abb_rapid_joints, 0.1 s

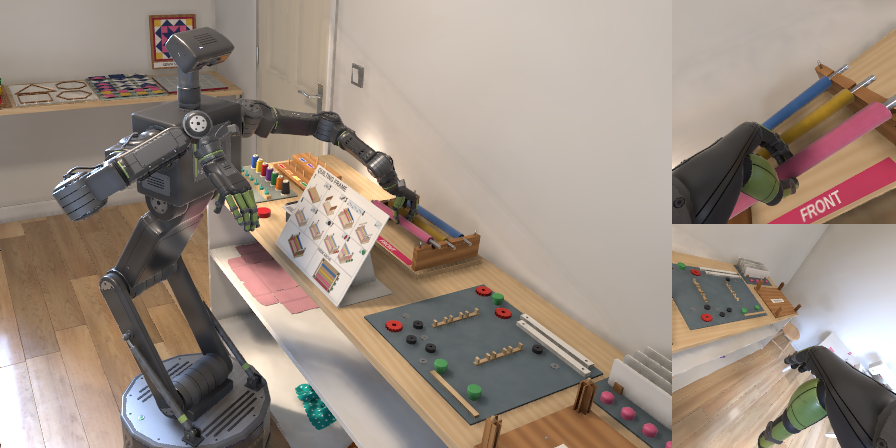R joints 96 69 -62 129 -101 98 -120, 402 -269 1171, 0 0 -100, 100 -8 0, 96, tips 15 -12 123, 21 106 124, 4 106 125, -13 107 122, -28 104 102. L joints 60 66 -70 94 40 -82 93, 505 470 910, 0 -1 -100, -49 -87 1, 23, tips 15 -24 125, 23 -62 125, 7 -62 126, -10 -43 56, -22 -42 51. Torso joints 461. Base. Camera 1298 -1377 1857, -44 78 -44, 85 52 6
T_ROB_R: MoveAbsJ [96.0,69.2,-62.4,129.2,-100.9,97.8,-119.6], vmax, fine, tool0;
T_ROB_R: g_MoveTo 96.0;
T_ROB_R: Set_thumb [15.0,-12.1,123.1];
T_ROB_R: Set_index [21.1,105.7,124.2];
T_ROB_R: Set_middle [4.0,106.3,125.3];
T_ROB_R: Set_ring [-12.5,106.7,121.6];
T_ROB_R: Set_little [-28.2,104.4,102.2];
T_ROB_L: MoveAbsJ [59.6,65.6,-70.3,93.6,40.2,-82.2,92.6], vmax, fine, tool0;
T_ROB_L: g_MoveTo 22.9;
T_ROB_L: Set_thumb [14.9,-24.2,124.7];
T_ROB_L: Set_index [23.4,-61.9,125.4];
T_ROB_L: Set_middle [6.7,-62.3,125.9];
T_ROB_L: Set_ring [-10.0,-42.9,55.9];
T_ROB_L: Set_little [-21.9,-42.1,50.8];
Set_torso [460.8];
Set_base [0.0,0.0,0.0];

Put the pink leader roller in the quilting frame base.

T_ROB_R: Set_thumb [14.9,-12.0,123.1];
T_ROB_L: MoveAbsJ [59.5,65.9,-70.3,93.7,40.5,-81.7,91.8], vmax, fine, tool0;
T_ROB_L: g_MoveTo 8.1;
T_ROB_L: Set_thumb [16.7,-39.4,121.4];
T_ROB_L: Set_index [22.1,-53.2,122.6];
T_ROB_L: Set_middle [6.3,-56.3,123.6];
T_ROB_L: Set_ring [-10.3,-42.3,56.2];
T_ROB_L: Set_little [-21.4,-41.7,51.0];
Set_base [0.1,-0.2,0.0];
